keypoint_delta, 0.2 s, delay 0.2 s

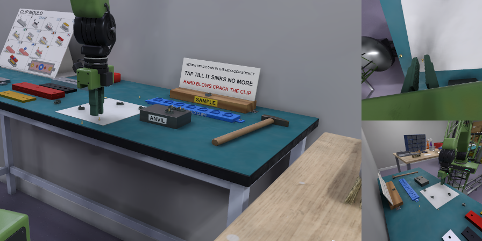R -224 324 1047, 0 100 0, 40 0 92, 14. Camera 338, 1 30 95, 100 -5 0

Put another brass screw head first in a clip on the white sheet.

R501507500499499499499499499
